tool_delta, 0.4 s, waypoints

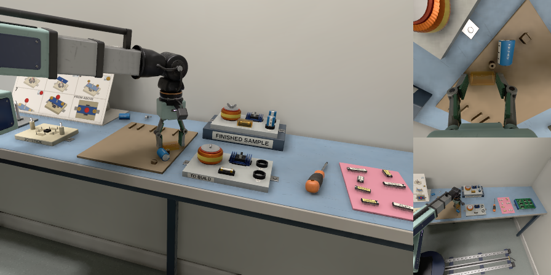R -88 359 822, 0 100 0, -89 0 -45, 57. Base. Camera 388, 2 38 93, 100 -6 0

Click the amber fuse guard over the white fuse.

R500500500500500500485
